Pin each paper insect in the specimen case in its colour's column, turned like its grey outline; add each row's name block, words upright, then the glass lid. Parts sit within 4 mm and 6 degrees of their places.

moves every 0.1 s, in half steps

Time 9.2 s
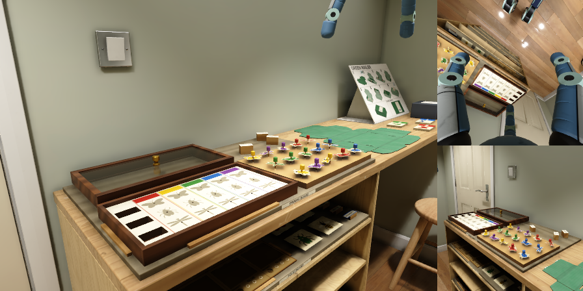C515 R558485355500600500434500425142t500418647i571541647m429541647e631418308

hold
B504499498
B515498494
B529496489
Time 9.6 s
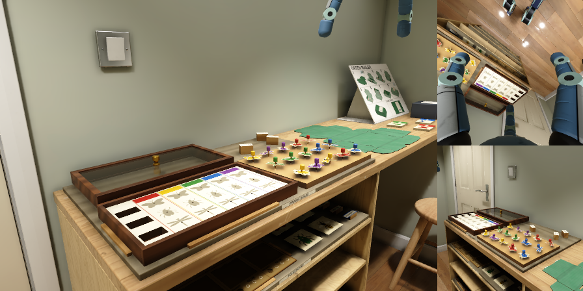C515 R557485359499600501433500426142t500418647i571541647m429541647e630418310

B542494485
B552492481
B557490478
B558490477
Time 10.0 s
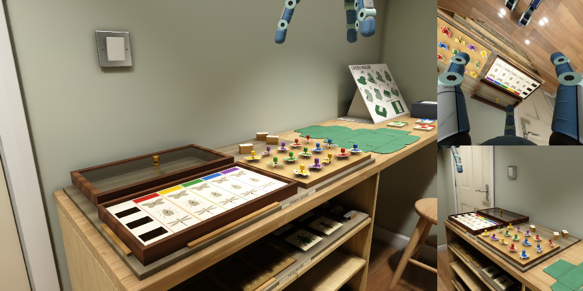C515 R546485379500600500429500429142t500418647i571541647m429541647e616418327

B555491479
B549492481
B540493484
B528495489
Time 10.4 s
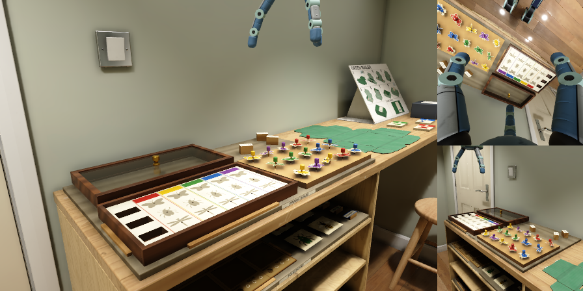C515 R535486403500600500425500434142t500418647i571541647m429541647e603418345

B514498495
hold
hold
hold
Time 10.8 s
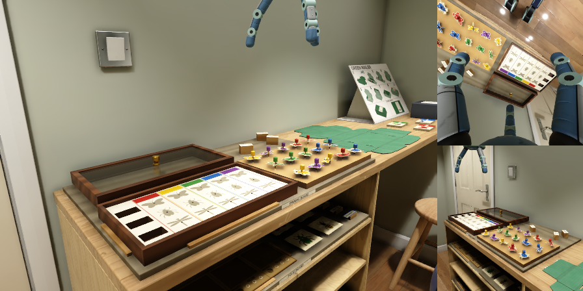C515 R535485404500600501425500434142t500418647i571541647m429541647e602418348

hold
hold
hold
hold
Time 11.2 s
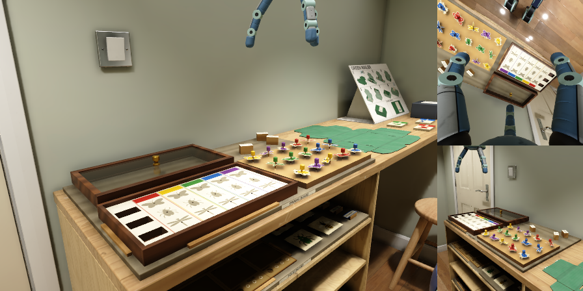C515 R535485404500600500425500434142t500418647i571541647m429541647e602418348

R504508504500504500500t500508500i493496500m507496500
R508518509500510500500t500512500i490494500m510494500
R518534517500520500500t500511500i490495500m510495500
R528550526500530500500t500508499i491495499m509495499
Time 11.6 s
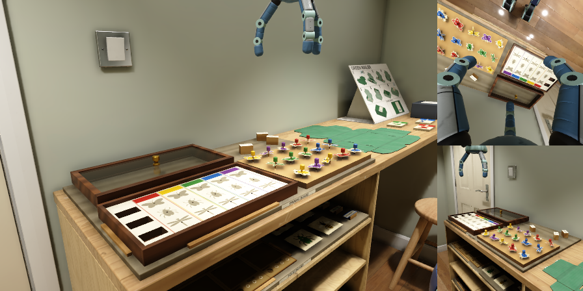C515 R538491407500600500418500443123t500430647i560535647m440535647e601418348

R535566533500538500500t500506500i491495500m509495500
R539576538500546500500t500505500i491494500m509494500
R545584541501550499500t500506500i490494500m510494500
R546584542501550499500t500507500i490494500m510494500
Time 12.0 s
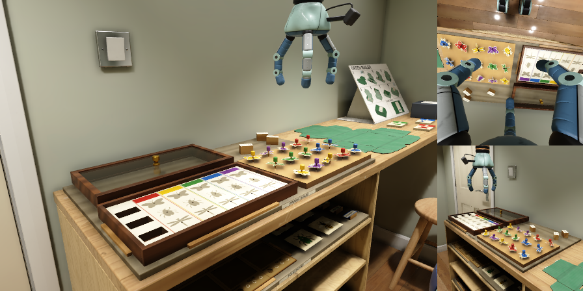C515 R545506414500600500405500470103t500437647i550529647m450529647e598419350

R546586542500550500500t500508500i490494500m510494500
R545586541500550500500t500508500i490494500m510494500
R542588538501550499500t500508500i490494500m510494500
R539588538501550499500t500508500i489494500m511494500
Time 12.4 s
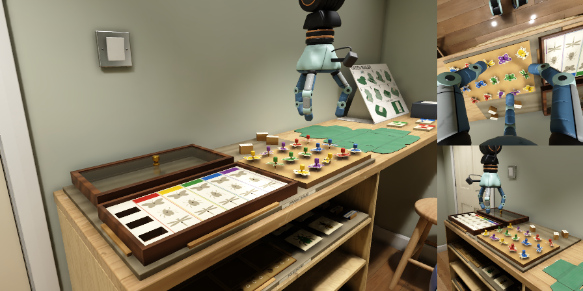C515 R556527425500600499401500512075t500448647i537521647m463521647e593420358

R534584532501546499500t500508500i489494500m511494500
R530578527501542499500t500511500i489494500m511494500
R522562518501534499500t500512500i489494500m511494500
R514544512500524500500t500512500i490494500m510494500
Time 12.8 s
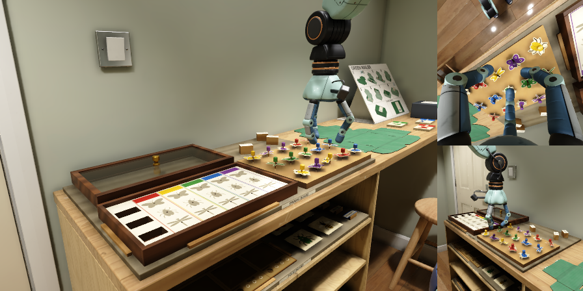C515 R562543430500600499408500540047t500461647i524514647m476514647e589424368

R508526506500514500500t500512500i495497500m505497500
R504512504t500513500i496498500m504498500
Rt500512500
R500500500t500506498i490494496m510494496
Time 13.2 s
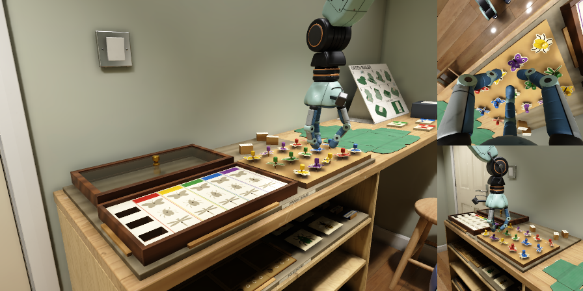C515 R563545431500600499410500544030t500475647i519511647m481511647e588425371

Rt500504500i499499500m501499500
hold
Ri504502501m496502501
hold
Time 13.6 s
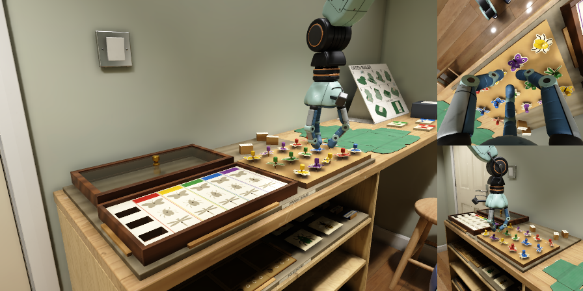C515 R563545431500600500410500544025t500479647i518510647m482510647e588425371

R499502499
R493510495
R488520489
R484530485
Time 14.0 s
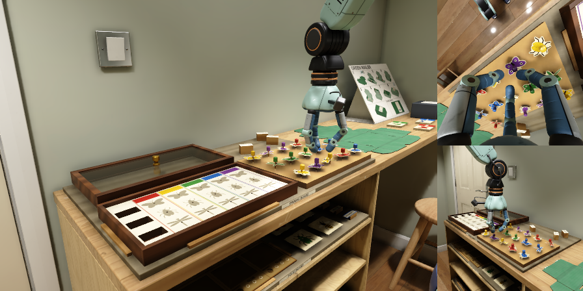C515 R561548429500600500410500544026t500479647i518510646m482510646e587425372

R482536483
R488532489
R497524497501502501500
R500514500
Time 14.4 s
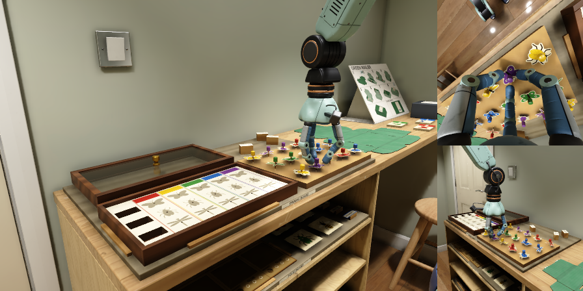C515 R559555427500600500410500545026t500479647i518510646m482510646e584427375

R500504500500500500500
hold
Rt500506499i496498500m504498500
hold
Rt500505500i496498500m504498500
